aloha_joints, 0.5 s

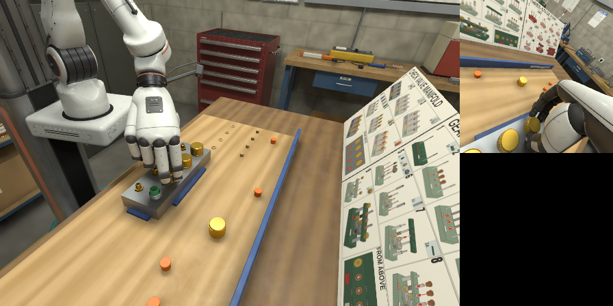R joints 27 5 125 -59 35 71, 499 -300 80, 0 0 -100, 39 -92 0, 30, tips 21 41 176, 34 93 178, 9 92 178, -14 57 87, -30 57 78. Torso joints 514. Base. Camera 694 -723 454, -10 81 -58, 99 16 6
[0.470, 0.088, 2.175, -1.034, 0.611, 1.244, 0.22, 0.021, 0.041, 0.176, 0.034, 0.093, 0.178, 0.009, 0.092, 0.178, -0.014, 0.057, 0.087, -0.030, 0.057, 0.078, 0.514, 0.000, 0.000, 0.000]

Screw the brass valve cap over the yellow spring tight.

[0.343, 0.347, 1.833, -1.101, 1.404, 1.675, 0.11, 0.022, 0.054, 0.173, 0.033, 0.086, 0.176, 0.009, 0.086, 0.176, -0.014, 0.059, 0.081, -0.030, 0.059, 0.073, 0.514, 0.000, 0.000, 0.000]
